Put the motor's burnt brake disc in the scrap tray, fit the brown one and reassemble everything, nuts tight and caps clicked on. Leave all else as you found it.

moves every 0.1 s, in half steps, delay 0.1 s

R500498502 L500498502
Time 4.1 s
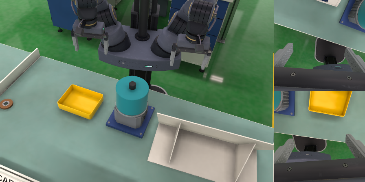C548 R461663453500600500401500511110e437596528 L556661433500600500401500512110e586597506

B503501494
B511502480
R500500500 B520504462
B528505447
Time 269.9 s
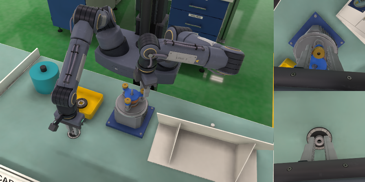C548 R444726395500600501406500535018e458631463 L516686419500600500549500413031e591644429

L498498504500386500500
L498498504498382500500
L500498502498386500500
L500498502500386500500
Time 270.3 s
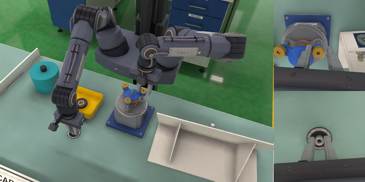C548 R444726395500600501406500535018e458631463 L516687420500600500597500478031e592632436

L498498502500386500500
L500498502500386500500e492460527
L500498502498384500500
L500498502498384500500e488464525
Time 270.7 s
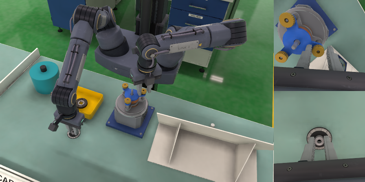C548 R444726395500600501406500535018e458631463 L516687419500600500582500557031e590622442

L498498502500386500500
L500498502500386500500
L500498502500386500500e484472525
L500498504500384500500
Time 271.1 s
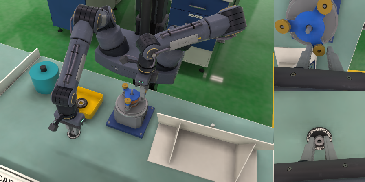C548 R444726395500600501406500535018e458631463 L516687420500600500512500599031e587615448

L500498502500386500500
L498498502500382498500e483476519
L498498502500382498500
L500498502498386500500
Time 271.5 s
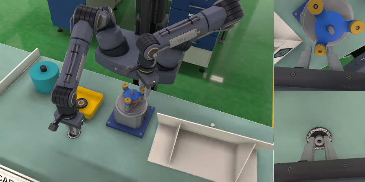C548 R444726395500600501406500535018e458631463 L515687420500600500435500576031e584610453

L500498502498384500500e487482517
L500498502500384500500
L500498502500384500500
L500498502500386500500
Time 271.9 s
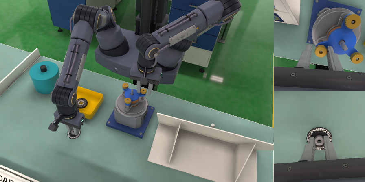C548 R444726395500600501406500535018e458631463 L516686419500600500400500502031e581606457

L500498502498386500500e489492511
L500498502498386500500
L498498504500384500500
L498498502500384500500
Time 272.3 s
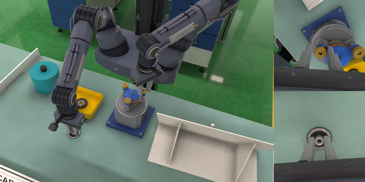C548 R444726395500600501406500535018e458631463 L516686420500600500431500427031e578604460

L500500502500384500500
L500500502500386500500
L500498502500386500500e492494505
L500498502498414500500
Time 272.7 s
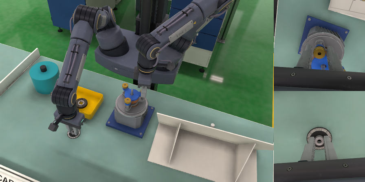C548 R444726395500600501406500535018e458631463 L516687420500600500507500400031e576602462

L500498502498446500500
L500498504500468500500
L500498502500474500500
L500498502500474500500
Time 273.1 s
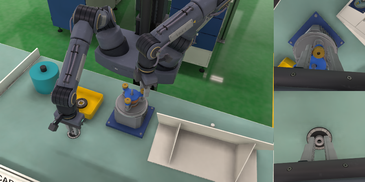C548 R444726395500600501406500535018e458631463 L516686420500600500537500407031e575601463

L498500502500474498500
L498500504500474498500e473488518
L498500504500474500500e454476535
L498496502498476502500e455476539
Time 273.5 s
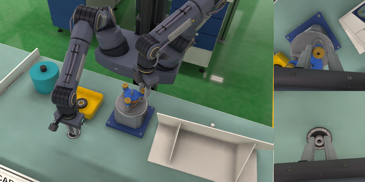C548 R444726395500600501406500535018e458631463 L515687420500600500554500416031e570598467

L502496500
L502498500500496500500
hold
L500500502500500500469
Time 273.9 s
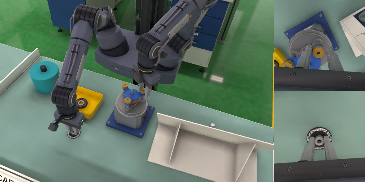C548 R444726395500600501406500535018e458631463 L516687419500600500560500420031e567597470

hold
hold
hold
L502498500
